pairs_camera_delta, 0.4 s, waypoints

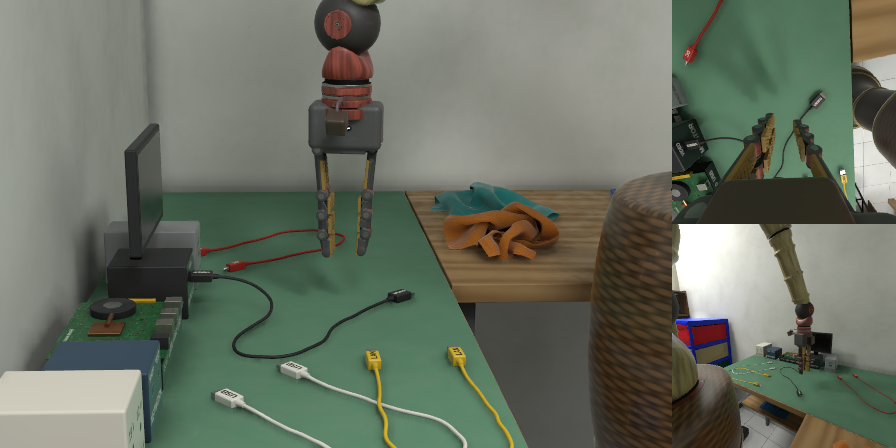R 12 19 1261, -1 97 26, 99 4 -11, 30. Base. Camera 432, 0 -97 -26

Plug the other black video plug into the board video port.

position x=+56 y=+16 z=+12 rotation rx=-0.5 ry=+37.0 rz=+9.7 | base forward=-1 left=+0 turn_left=+0.0
